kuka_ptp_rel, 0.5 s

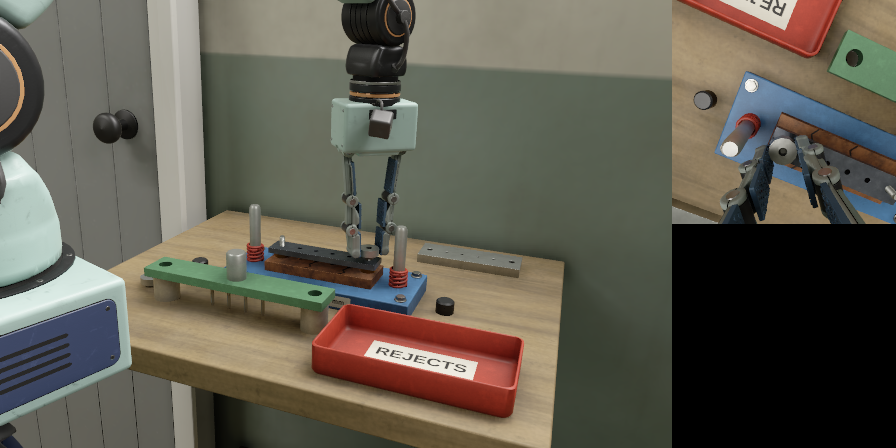R joints 2 29 -6 110 4 41 113, 485 -57 84, 0 0 -100, -84 55 0, 27. Torso joints 383. Base. Camera -134 -499 355, 74 59 -31, 63 -77 3

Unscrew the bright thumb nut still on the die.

PTP_REL {A1 12.17, A2 -0.31, A3 14.85, A4 0.81, A5 -11.26, A6 -0.20, A7 -49.81}
GRIP(0.0)
SET_torso({t1 -0.8})
